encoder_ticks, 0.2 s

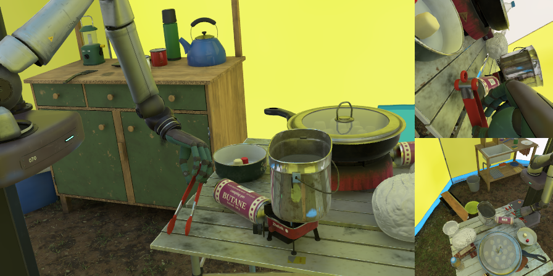R joints -62 57 2 109 97 -56 -54, 378 271 70, 19 -47 -86, 98 9 17, 23, tips 15 27 125, 21 66 126, 4 64 125, -13 64 121, -28 60 109. Torso joints 650. Camera 851 -685 581, -38 85 -35, 92 38 -10
1340,2696,2072,3284,3146,1407,1435,23,15,27,125,21,66,126,4,64,125,-13,64,121,-28,60,109,650

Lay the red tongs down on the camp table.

1325,2765,2077,3219,3164,1372,1396,8,16,33,124,20,61,125,4,64,126,-13,64,122,-28,60,109,650
